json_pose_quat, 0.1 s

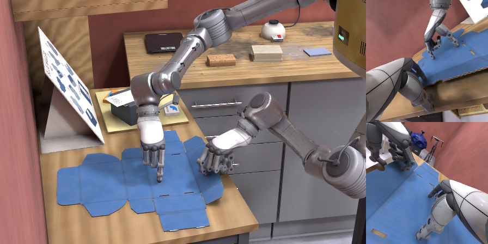R 687 -30 16, 1 0 -100, 13 99 0, 65, tips 10 -5 134, 16 107 135, 7 47 80, -11 44 71. L 542 48 15, 24 6 -97, -94 -24 -24, 24, tips 15 -23 122, 17 -79 123, 7 -47 80, -11 -43 72. Base. Camera 985 1333 911, -23 -85 -47, -96 27 -1
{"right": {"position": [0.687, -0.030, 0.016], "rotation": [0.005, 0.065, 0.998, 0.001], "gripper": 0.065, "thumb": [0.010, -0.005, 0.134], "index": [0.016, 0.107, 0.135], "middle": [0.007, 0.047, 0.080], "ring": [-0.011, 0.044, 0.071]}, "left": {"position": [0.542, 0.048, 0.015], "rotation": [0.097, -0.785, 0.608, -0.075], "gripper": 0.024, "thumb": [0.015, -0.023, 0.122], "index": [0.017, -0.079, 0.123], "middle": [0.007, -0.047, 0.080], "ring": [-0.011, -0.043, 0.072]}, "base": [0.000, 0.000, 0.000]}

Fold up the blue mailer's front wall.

{"right": {"position": [0.684, -0.032, -0.006], "rotation": [-0.001, 0.066, 0.998, -0.013], "gripper": 0.051, "thumb": [0.011, 0.004, 0.135], "index": [0.018, 0.104, 0.135], "middle": [0.007, 0.047, 0.081], "ring": [-0.011, 0.043, 0.072]}, "left": {"position": [0.544, 0.048, 0.014], "rotation": [0.097, -0.784, 0.608, -0.073], "middle": [0.007, -0.047, 0.081], "ring": [-0.010, -0.043, 0.072]}}
